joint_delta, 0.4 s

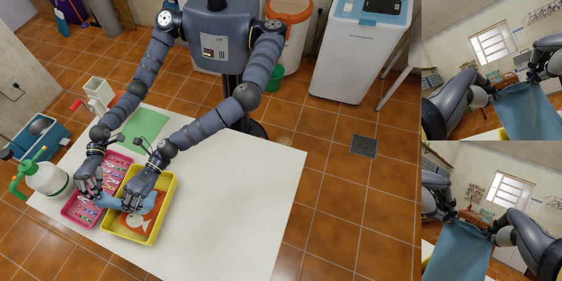R joints 56 15 -23 60 46 -29 -2, 829 -153 1129, 63 39 -67, 72 6 70, 0, tips 13 40 125, 22 49 125, 3 51 126, -13 47 122, -27 49 109. L joints 94 4 -114 55 6 -37 124, 820 -40 1131, 68 -29 -67, -71 -6 -70, 0, tips 15 -38 125, 22 -49 125, 4 -51 127, -12 -47 122, -27 -49 109. Torso joints 756. Base. Camera 912 394 1879, -45 -30 -84, -37 92 -12

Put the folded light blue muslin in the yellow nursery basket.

R498500504500502499495501t507539479i496479490m501487493r500500500l500501500 L497500504498497501498500t505462480i496520490m501514493r500500500l500500500 T455 B500500500
